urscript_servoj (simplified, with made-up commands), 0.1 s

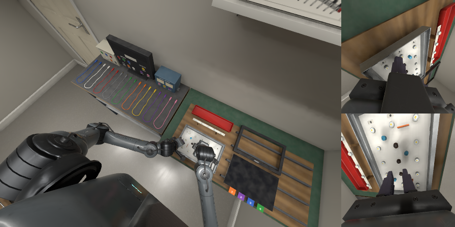R joints -7 13 -38 114 14 -88 -70, 361 -75 106, 24 6 -97, -97 -10 -24, 25. L joints 6 32 -70 112 19 -60 122, 334 27 69, 50 -24 -83, 75 -36 56, 0. Torso joints 611. Base. Camera 206 32 869, 30 21 -93, 58 -82 0
right: servoj([-0.1198, 0.2212, -0.6585, 1.9934, 0.2472, -1.5382, -1.2276])
right: rq_move(186)
left: servoj([0.1067, 0.5522, -1.2286, 1.9546, 0.3352, -1.0413, 2.1253])
left: rq_move(255)
set_torso([0.611])
set_base([0.000, 0.000, 0.0000])

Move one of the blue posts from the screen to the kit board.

right: servoj([0.0206, 0.0548, -0.6534, 1.7806, 0.2191, -1.6832, -1.2336])
left: servoj([0.1055, 0.5529, -1.2268, 1.9562, 0.3313, -1.0406, 2.1273])
